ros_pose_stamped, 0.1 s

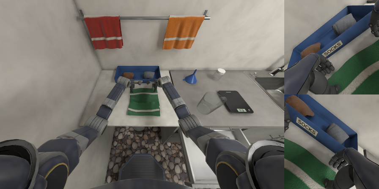R 679 -109 299, 2 8 -100, 100 5 3, 38, tips 15 20 124, 21 73 125, 4 74 125, -12 74 122, -27 76 109. L 674 85 299, 2 -7 -100, -100 6 -3, 38, tips 15 -20 125, 21 -73 125, 4 -73 125, -13 -74 121, -27 -76 109. Base. Head 0 52. Camera 111 0 942, 61 0 -79, 0 -100 0
right_pose: {position: {x: 0.6789, y: -0.1090, z: 0.2992}, orientation: {x: -0.688, y: -0.724, z: -0.035, w: 0.017}}
right_gripper: {position: 0.0381}
right_thumb: {thumb_x: 0.0152, thumb_y: 0.0203, thumb_z: 0.1242}
right_index: {index_x: 0.0213, index_y: 0.0733, index_z: 0.1250}
right_middle: {middle_x: 0.0037, middle_y: 0.0735, middle_z: 0.1250}
right_ring: {ring_x: -0.0124, ring_y: 0.0737, ring_z: 0.1218}
right_little: {little_x: -0.0275, little_y: 0.0756, little_z: 0.1091}
left_pose: {position: {x: 0.6736, y: 0.0852, z: 0.2993}, orientation: {x: 0.686, y: -0.727, z: 0.036, w: 0.017}}
left_gripper: {position: 0.0384}
left_thumb: {thumb_x: 0.0149, thumb_y: -0.0198, thumb_z: 0.1249}
left_index: {index_x: 0.0211, index_y: -0.0734, index_z: 0.1255}
left_middle: {middle_x: 0.0040, middle_y: -0.0731, middle_z: 0.1252}
left_ring: {ring_x: -0.0125, ring_y: -0.0738, ring_z: 0.1214}
left_little: {little_x: -0.0273, little_y: -0.0755, little_z: 0.1093}
base: {forward: 0.0000, left: 0.0000, turn_left: 0.000}
head: {pan: 0.001, tilt: 0.906}

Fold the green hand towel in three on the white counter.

right_pose: {position: {x: 0.6791, y: -0.1091, z: 0.2943}, orientation: {x: -0.688, y: -0.724, z: -0.036, w: 0.017}}
right_gripper: {position: 0.0382}
right_thumb: {thumb_x: 0.0152, thumb_y: 0.0206, thumb_z: 0.1241}
right_index: {index_x: 0.0213, index_y: 0.0734, index_z: 0.1251}
right_ring: {ring_x: -0.0122, ring_y: 0.0735, ring_z: 0.1219}
right_little: {little_x: -0.0271, little_y: 0.0754, little_z: 0.1089}
left_pose: {position: {x: 0.6728, y: 0.0851, z: 0.2945}, orientation: {x: 0.686, y: -0.727, z: 0.035, w: 0.017}}
left_gripper: {position: 0.0389}
left_thumb: {thumb_x: 0.0148, thumb_y: -0.0199, thumb_z: 0.1249}
left_index: {index_x: 0.0215, index_y: -0.0741, index_z: 0.1254}
left_middle: {middle_x: 0.0040, middle_y: -0.0738, middle_z: 0.1254}
left_little: {little_x: -0.0272, little_y: -0.0757, little_z: 0.1093}
